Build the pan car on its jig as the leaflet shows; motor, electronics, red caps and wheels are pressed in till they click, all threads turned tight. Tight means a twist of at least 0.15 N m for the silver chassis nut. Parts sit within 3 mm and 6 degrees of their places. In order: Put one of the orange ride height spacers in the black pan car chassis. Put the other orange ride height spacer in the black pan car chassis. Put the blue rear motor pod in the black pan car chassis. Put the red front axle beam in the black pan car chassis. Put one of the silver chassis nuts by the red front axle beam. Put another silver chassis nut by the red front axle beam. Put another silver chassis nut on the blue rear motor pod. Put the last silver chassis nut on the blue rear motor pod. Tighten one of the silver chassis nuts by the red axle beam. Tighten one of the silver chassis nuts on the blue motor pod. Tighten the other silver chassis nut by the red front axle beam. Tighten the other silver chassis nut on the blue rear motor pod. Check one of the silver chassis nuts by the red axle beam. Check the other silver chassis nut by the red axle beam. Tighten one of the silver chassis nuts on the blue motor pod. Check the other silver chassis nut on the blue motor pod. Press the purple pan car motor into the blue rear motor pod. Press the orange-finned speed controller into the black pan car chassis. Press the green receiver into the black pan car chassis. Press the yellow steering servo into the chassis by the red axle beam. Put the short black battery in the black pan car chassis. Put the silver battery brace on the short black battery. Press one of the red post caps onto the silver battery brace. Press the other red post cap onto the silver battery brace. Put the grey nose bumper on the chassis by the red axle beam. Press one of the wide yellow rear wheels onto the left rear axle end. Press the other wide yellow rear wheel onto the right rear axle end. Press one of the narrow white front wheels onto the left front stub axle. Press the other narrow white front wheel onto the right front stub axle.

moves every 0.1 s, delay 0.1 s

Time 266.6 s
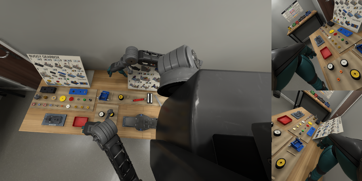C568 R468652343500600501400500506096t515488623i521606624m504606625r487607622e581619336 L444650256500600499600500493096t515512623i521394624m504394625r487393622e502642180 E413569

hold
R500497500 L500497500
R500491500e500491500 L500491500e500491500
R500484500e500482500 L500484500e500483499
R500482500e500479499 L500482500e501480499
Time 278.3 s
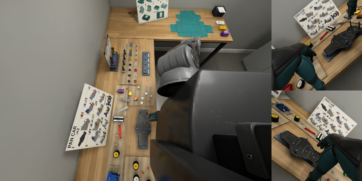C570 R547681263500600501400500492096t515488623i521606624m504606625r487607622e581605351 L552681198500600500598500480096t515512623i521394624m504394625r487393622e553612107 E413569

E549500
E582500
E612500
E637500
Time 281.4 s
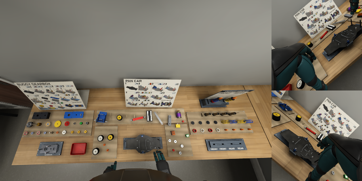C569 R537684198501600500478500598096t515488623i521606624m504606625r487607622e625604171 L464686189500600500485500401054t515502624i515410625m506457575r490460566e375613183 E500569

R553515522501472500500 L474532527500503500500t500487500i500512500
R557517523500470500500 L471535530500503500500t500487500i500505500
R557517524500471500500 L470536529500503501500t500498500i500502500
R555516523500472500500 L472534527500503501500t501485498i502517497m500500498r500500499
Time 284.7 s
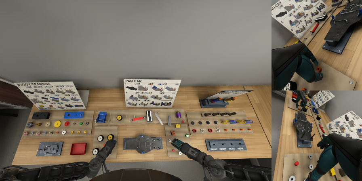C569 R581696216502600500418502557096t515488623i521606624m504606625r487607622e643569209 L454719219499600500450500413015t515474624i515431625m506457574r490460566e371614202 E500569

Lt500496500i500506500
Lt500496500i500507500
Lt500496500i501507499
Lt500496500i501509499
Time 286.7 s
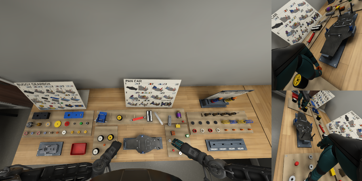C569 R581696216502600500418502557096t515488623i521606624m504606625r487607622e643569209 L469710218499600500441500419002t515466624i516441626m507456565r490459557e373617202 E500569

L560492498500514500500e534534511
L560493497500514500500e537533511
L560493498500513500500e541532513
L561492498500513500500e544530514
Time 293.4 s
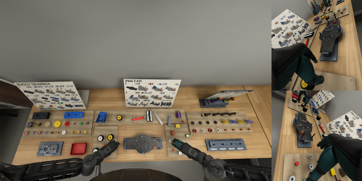C569 R582698215502600500417501556096t515488623i521606624m504606625r487607622e644571208 L457707217500600500422500438028t515483624i515423625m506456574r490460566e366607205 E500569

L449510501499495501500
L464515501
L478517501500498500500
L491512501
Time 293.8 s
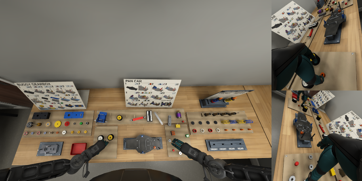C569 R582698215502600500417501556096t515488623i521606624m504606625r487607622e644571208 L439711217499600499425499434028t515483624i515423625m506456574r490460566e361595204 E500569

L497504500
hold
hold
L501507500501503500500t500495500i500505500e502506504
L502514501501506500500
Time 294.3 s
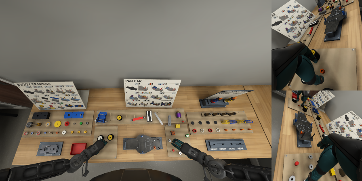C569 R582698215502600500417502556096t515488623i521606624m504606625r487607622e644571208 L437714218499600499426499433028t515483624i515423625m506456574r490460566e361596204 E500569

L502516501501505500500i500505500
L500514500t500496500i500505500
L500508499i500505500
L500503500t500496500i500505500
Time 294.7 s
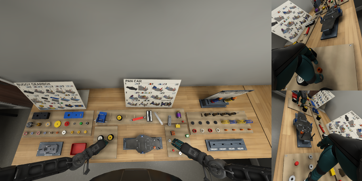C569 R581696216502600500418502557096t515488623i521606624m504606625r487607622e643569209 L436718219500600500422500438020t515478624i515429625m506457574r490460566e362598206 E500569

Lt500496500i500505500
Lt500496500i500505500
Lt500496500i500506500
Lt500496500i500506500
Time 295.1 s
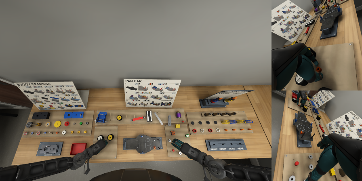C569 R581696216502600500418502557096t515488623i521606624m504606625r487607622e643569209 L436719219500600500422500438015t515474624i515433626m506457574r490460566e363599206 E500569

Lt500496500i500506500
Lt500496500i501507500
Lt500496500i501507499
Lt500496500i501508499
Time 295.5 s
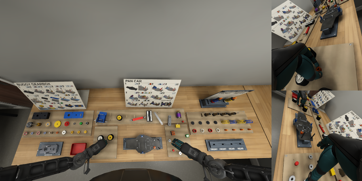C569 R581696216502600500418502557096t515488623i521606624m504606625r487607622e643569209 L436719219500600501422500438007t515470624i515439626m506456574r490460566e362599206 E500569

Lt500498499i501505498
Lt500493498i501508497m500500499r500500499
Lt501489496i502511496m501500497r500500497
hold
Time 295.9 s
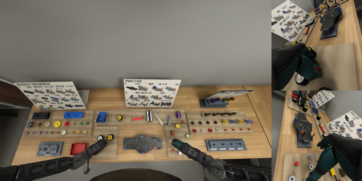C569 R581696216502600500418501557096t515488623i521606624m504606625r487607622e643569209 L436719219500600500422500438004t515469624i516443626m506456574r490460566e362599206 E500569

Lm500500497r500500497
Lm500500497r500500497
Lm500500497r500500497
L501499500
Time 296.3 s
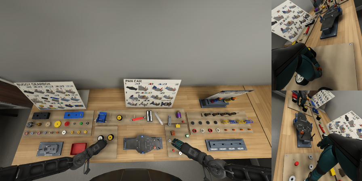C569 R581696216502600500418501557096t515488623i521606624m504606625r487607622e643569209 L436719219499600500422500438003t515468624i516443626m506456570r490460562e362599206 E500569

L506489500t501490498m500500497r500499497
L514478502
L530472504500499500500
L547473505500497500500t501490497m500500497r500499498
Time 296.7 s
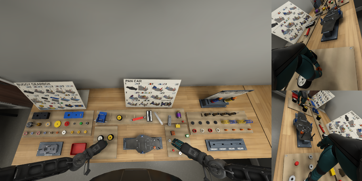C569 R581696216502600500418501557096t515488623i521606624m504606625r487607622e643569209 L439714219499600500422500438003t515468624i516443626m507456567r490459558e362597207 E500569

L558477506500497500500
L561481506500497500500
L562487506500497500500m500499498r499499499e526545507
L563493506500497500500e534549509
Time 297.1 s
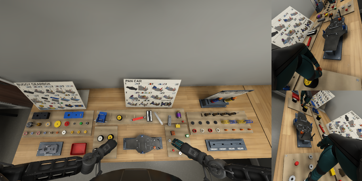C569 R581696216502600500418502557096t515488623i521606624m504606625r487607622e643569209 L458705221499600500424500435003t515468624i516443626m507456564r490458556e366607208 E500569

L564497507500497500500
L564498506500497500500
L564499506500497500500
L564500507500496500500e555540504
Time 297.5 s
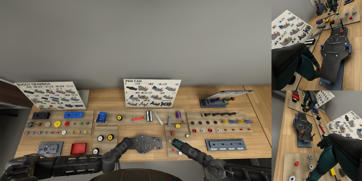C569 R582698215502600500417502556096t515488623i521606624m504606625r487607622e644571208 L489705223499600500428500431004t515468624i516443626m507455562r489457556e384629208 E500569

L564500507500496499500e559535505
L564499507500497499500e560529503
L561499506500497500500e559523501
L556500505500497500500e556516501
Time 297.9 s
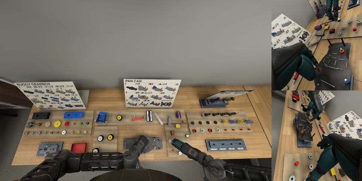C569 R581696216502600500418502557096t515488623i521606624m504606625r487607622e643569209 L515703227499600500431500427004t515468624i516443626m507455562r489457556e407643211 E500569

L544502504
L530504504500499500500
L514503502500499500500
L505501501
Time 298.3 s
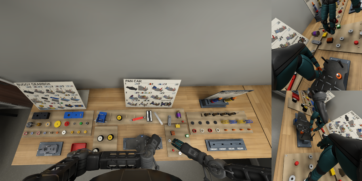C569 R582698215502600500417502556096t515488623i521606624m504606625r487607622e644571208 L534705227499600500433500425004t515468624i516443626m507455562r489457556e428650210 E500569

Lt502490497
hold
L499501500
L498503499499500499500
